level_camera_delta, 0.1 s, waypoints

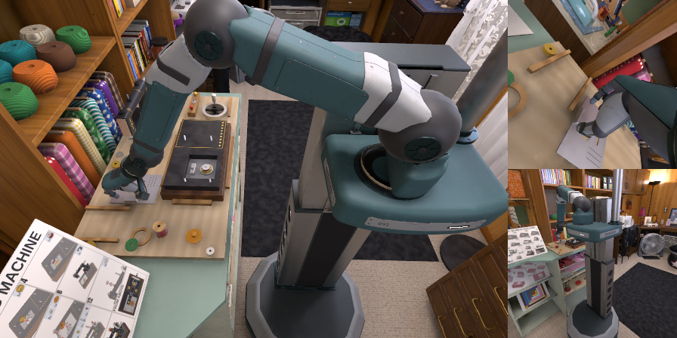R -359 677 483, -2 99 17, -100 -3 1, 30, tips 15 16 124, 15 79 126, 7 43 74. Base. Camera 1606, 2 75 66, 100 -2 0

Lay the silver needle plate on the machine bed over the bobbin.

R500500499500500500500t500500500i500500500m500500499 B500500500
